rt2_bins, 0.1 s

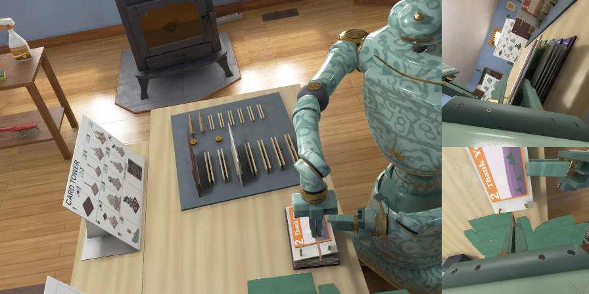R 629 88 155, 14 15 -98, -78 62 -2, 3. L 528 51 70, 63 -78 -2, -15 -10 -98, 32. Base. Camera 1203 674 1257, -37 -64 -67, -77 62 -16

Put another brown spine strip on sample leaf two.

0 128 128 128 128 128 128 254 124 133 131 128 128 128 180 128 128 128
